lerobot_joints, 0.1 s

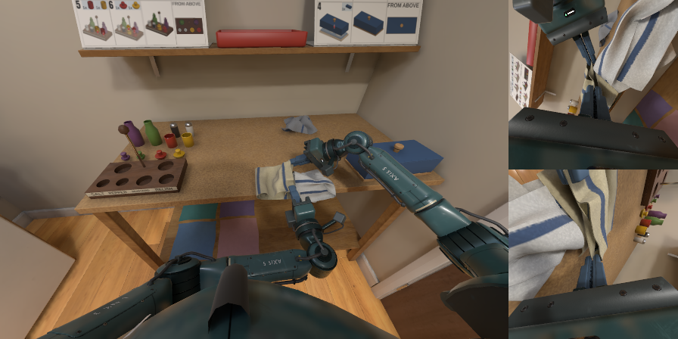R joints 40 45 -33 92 -96 62 32, 571 -196 92, 43 65 -62, 0 69 72, 2. L joints 37 -15 -88 75 -53 -90 9, 458 -165 71, 100 3 0, 1 -18 -98, 2. Torso joints 300. Base. Head -6 41. Camera 113 -8 476, 75 -7 -66, -10 -100 0
{"right_j1.pos": 40.0, "right_j2.pos": 44.7, "right_j3.pos": -32.5, "right_j4.pos": 91.8, "right_j5.pos": -96.0, "right_j6.pos": 61.7, "right_j7.pos": 32.4, "right_grip.pos": 2, "left_j1.pos": 37.4, "left_j2.pos": -14.9, "left_j3.pos": -88.0, "left_j4.pos": 74.8, "left_j5.pos": -53.2, "left_j6.pos": -89.8, "left_j7.pos": 9.2, "left_grip.pos": 2, "t1.pos": 300.2, "forward.pos": 0.0, "left.pos": 0.0, "turn_left.pos": 0.0, "pan.pos": -5.7, "tilt.pos": 41.4}

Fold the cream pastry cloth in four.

{"right_j1.pos": 39.3, "right_j2.pos": 45.0, "right_j3.pos": -31.8, "right_j4.pos": 91.3, "right_j5.pos": -94.6, "right_j6.pos": 61.4, "right_j7.pos": 31.2, "right_grip.pos": 2, "left_j1.pos": 37.5, "left_j2.pos": -16.0, "left_j3.pos": -88.0, "left_j4.pos": 73.5, "left_j5.pos": -52.9, "left_j6.pos": -89.7, "left_j7.pos": 8.3, "left_grip.pos": 0, "t1.pos": 300.2, "forward.pos": 0.1, "left.pos": 0.0, "turn_left.pos": 0.0, "pan.pos": -5.5, "tilt.pos": 41.4}
